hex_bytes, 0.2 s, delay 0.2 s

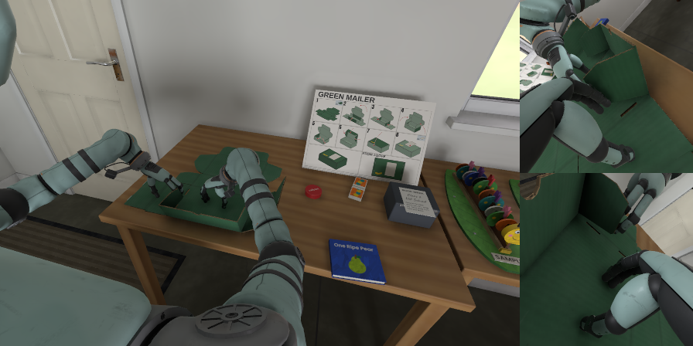R -124 548 598, 0 100 0, -90 0 44, 52, tips 12 8 104, 18 73 105, 4 72 105. L -272 529 604, 14 99 -2, -98 14 17, 58, tips 13 -4 104, 18 -75 105, 3 -75 105. Base. Camera 1323, 2 58 81, 100 -3 0

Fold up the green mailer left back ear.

8008008008008008004DC80080080080080080080080080080D83A7DB800800800479800800800800800800800800800800800800
